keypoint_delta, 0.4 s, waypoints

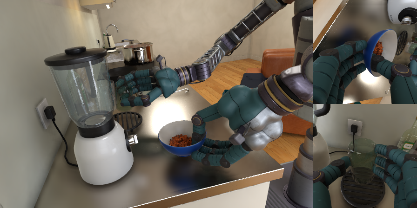R -163 289 741, -96 13 -25, -27 -18 95, 64, tips 0 -52 232, 37 37 234, 0 40 235, -37 40 235. L 96 366 466, -56 73 38, -60 -68 43, 0, tips 0 13 230, 37 -6 233, 0 -14 234, -37 -7 233. Camera 434, -5 42 91, 99 11 0

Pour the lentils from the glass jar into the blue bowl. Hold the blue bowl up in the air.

R488530493488514539514545518t500523495i500491498m500486497r500486497 L502505500498499500498499500t500485492i500502499m500522490r500502499
